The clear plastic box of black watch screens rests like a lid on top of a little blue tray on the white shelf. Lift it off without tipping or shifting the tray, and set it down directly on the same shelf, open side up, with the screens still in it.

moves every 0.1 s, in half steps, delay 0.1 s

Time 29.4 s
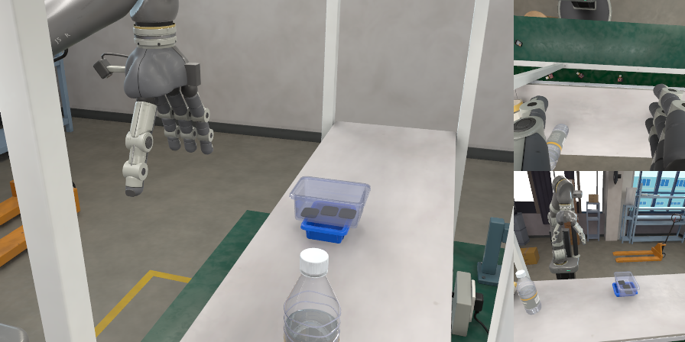C523 R459578446500600500534500594152t500408676i530590678m500590678r470590678e376561439

hold
R503500505500500498500
R509498514499500496500
R521498530496500491500
R536498546495500485500
R549500565493500479500
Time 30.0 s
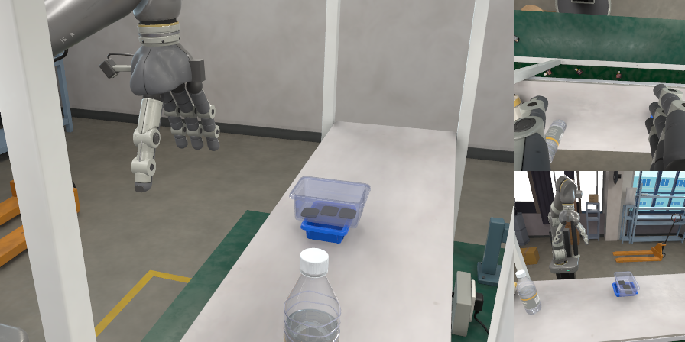C523 R464578452507600498534500594152t500408676i530590678m500590678r470590678e377562441

R560506581491500475500
R567512592490500471500
R571518595489498470500
R569524594489498468500
R569528594491500467500
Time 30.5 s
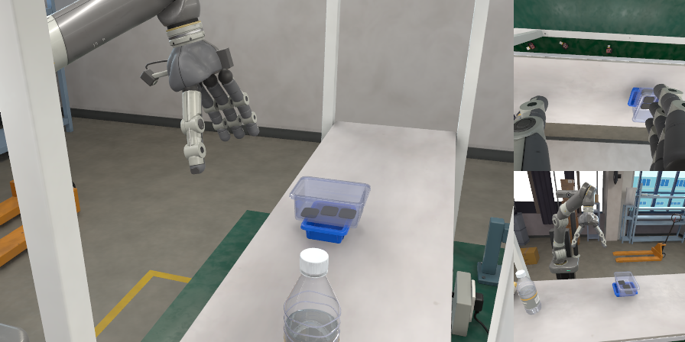C523 R482582476531594488534501594152t500408676i530590678m500590678r470590678e382564449

R567536594491498467500
R568542590491498469500
R565548586491498469500
R563552585489498468500
R555550574490498471500
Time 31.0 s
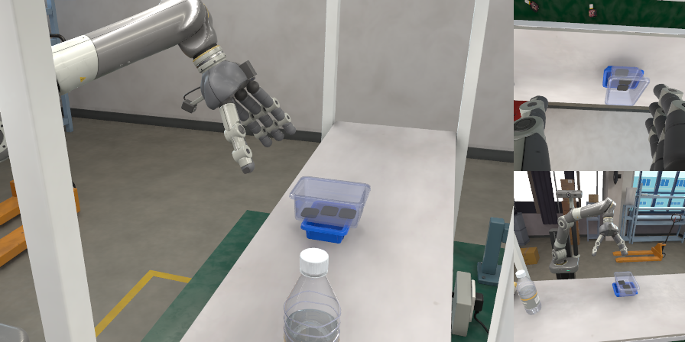C523 R500593500556581479534501594152t500408676i530590678m500590678r470590678e386568459

R546544562493498477500
R533534542496498482500
R520522526497498486500
R509510512
R503504504
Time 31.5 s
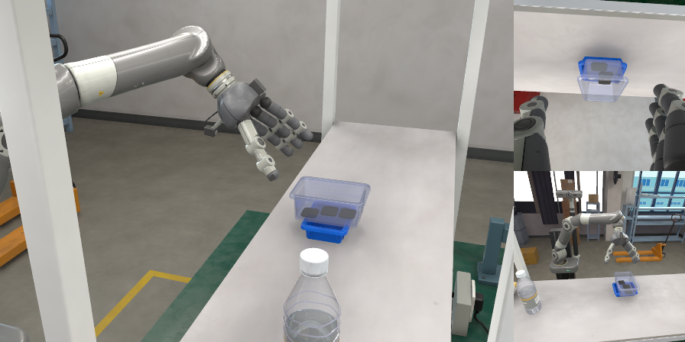C523 R508601511566571477533500594152t500408676i530590678m500590678r470590678e389571464

hold
hold
hold
R500500500
R502502500t500505500i500495500m500495500r500495500
R508504498t500509500i500494500m500494500r500494500
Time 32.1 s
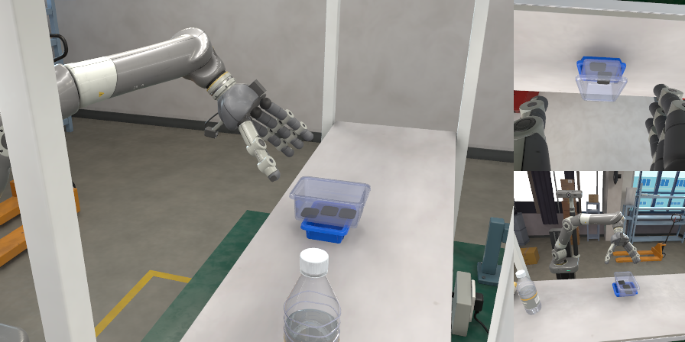C523 R509602511567571477533500594152t500411676i530587679m500587679r470587679e389571464

R517510494t500507502i500497501m500497501r500497501
R531522491t500501499i500498499m500498499r500498499
R543532489t500502499i500496499m500496499r500496499
R552544485i500497499m500497499r500497499
R558550484t500503500i500497500m500497500r500497500
